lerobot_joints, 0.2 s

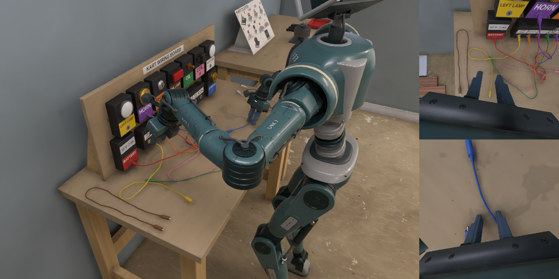R joints 5 57 -35 112 57 -61 -25, 360 -253 15, 18 30 -94, 86 -50 0, 28. L joints 48 87 -47 121 79 -64 20, 444 367 273, 48 -12 -87, -25 -97 0, 28. Torso joints 458. Base. Camera -104 1018 882, 39 -71 -59, -88 -48 -1
{"right_j1.pos": 5.0, "right_j2.pos": 57.1, "right_j3.pos": -35.1, "right_j4.pos": 111.8, "right_j5.pos": 56.7, "right_j6.pos": -60.8, "right_j7.pos": -24.9, "right_grip.pos": 25, "left_j1.pos": 48.0, "left_j2.pos": 87.2, "left_j3.pos": -46.6, "left_j4.pos": 120.7, "left_j5.pos": 79.2, "left_j6.pos": -64.2, "left_j7.pos": 20.2, "left_grip.pos": 25, "t1.pos": 457.6, "forward.pos": 0.0, "left.pos": 0.0, "turn_left.pos": 0.0}

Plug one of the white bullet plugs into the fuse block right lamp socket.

{"right_j1.pos": 4.5, "right_j2.pos": 58.8, "right_j3.pos": -34.0, "right_j4.pos": 113.3, "right_j5.pos": 58.1, "right_j6.pos": -61.0, "right_j7.pos": -24.0, "right_grip.pos": 25, "left_j1.pos": 48.0, "left_j2.pos": 87.2, "left_j3.pos": -46.6, "left_j4.pos": 120.7, "left_j5.pos": 79.2, "left_j6.pos": -64.2, "left_j7.pos": 20.2, "left_grip.pos": 25, "t1.pos": 457.6, "forward.pos": 0.0, "left.pos": 0.1, "turn_left.pos": 0.0}
